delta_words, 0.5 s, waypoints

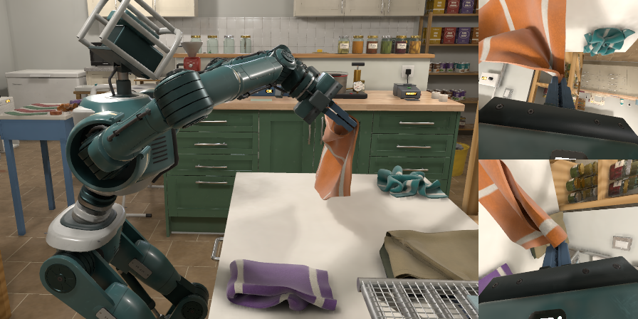R 251 201 979, 78 62 -4, 62 -79 -2, 3. L 269 201 1310, 70 62 -37, 47 0 88, 4. Base. Camera 1312, 0 28 96, 100 0 0

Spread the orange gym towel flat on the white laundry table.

R right 2 down 2 tipaway 0 close 1 L right 2 down 2 tipaway 0 close 3 B503500500
